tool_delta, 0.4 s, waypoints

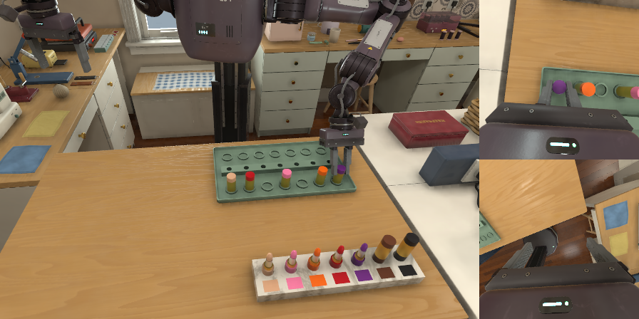R -443 316 718, 0 100 0, -98 0 18, 110. L 295 570 604, 6 88 -47, -99 0 -12, 25. Base. Camera 1500, 1 66 75, 100 -1 0

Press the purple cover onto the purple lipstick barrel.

R500501500500500500500 L518501487500501500475 B500500500
